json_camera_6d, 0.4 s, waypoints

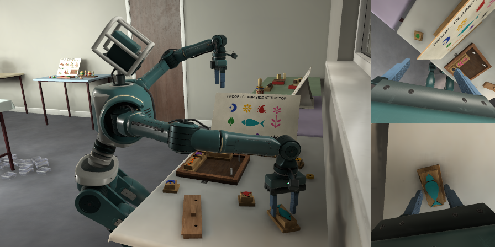R 302 270 945, 4 96 28, -98 9 -17, 54. L 174 -205 1556, 4 96 29, 13 28 -95, 110. Base. Camera 580, -4 -96 -29
{"right": {"position": [0.302, 0.270, 0.945], "rotation": [0.186, 0.267, -0.945, -0.982, 0.087, -0.169], "gripper": 0.054}, "left": {"position": [0.174, -0.205, 1.556], "rotation": [0.991, -0.078, 0.110, 0.128, 0.279, -0.952], "gripper": 0.110}, "base": [0.000, 0.000, 0.000]}

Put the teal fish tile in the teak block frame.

{"right": {"position": [0.303, 0.282, 0.949], "rotation": [0.187, 0.267, -0.945, -0.982, 0.088, -0.170], "gripper": 0.054}, "left": {"position": [0.174, -0.205, 1.556], "rotation": [0.991, -0.078, 0.110, 0.128, 0.279, -0.952], "gripper": 0.110}, "base": [0.000, 0.000, 0.000]}
